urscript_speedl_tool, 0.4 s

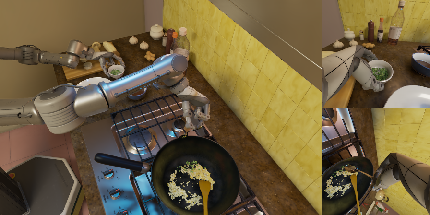R 128 664 481, 11 61 -78, 87 32 38, 0, tips 18 40 122, 20 55 124, 7 47 71, -11 45 63. L -245 873 1025, 51 76 -40, -72 12 -68, 76, tips 11 -5 134, 26 -100 136, 7 -94 135, -11 -47 60. Camera 1814, 1 76 65, 100 -1 0

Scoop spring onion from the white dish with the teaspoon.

speedl(in_tool([0.122, 0.007, -0.174, -0.15, -0.01, -0.35]), a=5) # right
rq_move(254) # right
set_thumb([0.000, 0.000, 0.000]) # right
set_index([0.000, 0.000, 0.000]) # right
set_middle([0.000, 0.000, 0.000]) # right
set_ring([0.000, 0.000, 0.000]) # right
speedl(in_tool([0.000, 0.000, 0.000, 0.00, 0.00, 0.00]), a=5) # left
rq_move(106) # left
set_thumb([0.000, 0.000, 0.000]) # left
set_index([0.000, 0.000, 0.000]) # left
set_middle([0.000, 0.000, 0.000]) # left
set_ring([0.000, 0.000, 0.000]) # left
